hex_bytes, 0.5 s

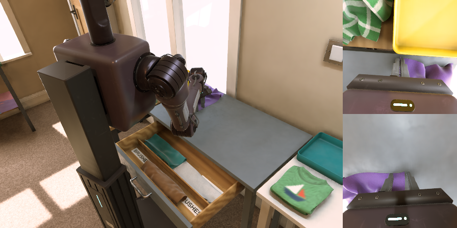R 78 800 1126, 3 100 2, -78 4 -62, 36. L -12 799 1297, 3 100 2, 78 -3 62, 2. Base. Camera 1613, -6 59 80, 100 10 0

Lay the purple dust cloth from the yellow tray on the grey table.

7FD8008078017F77FEBDC800800800800800800F7C800800800
